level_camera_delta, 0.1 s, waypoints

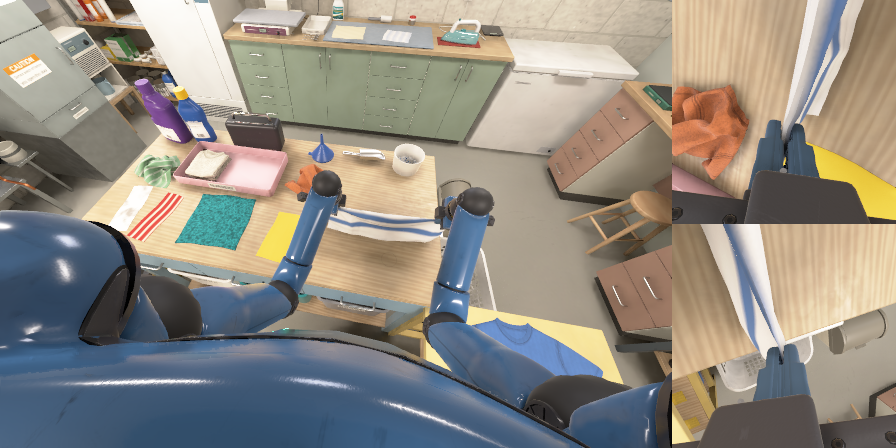R 357 646 417, 7 93 37, 15 -37 92, 2. L -7 651 477, 7 93 36, -16 37 -92, 8. Base. Camera 798, 0 85 53, 100 0 0

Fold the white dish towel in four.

R471466449513505499498 L473462461513503499498 B499500500
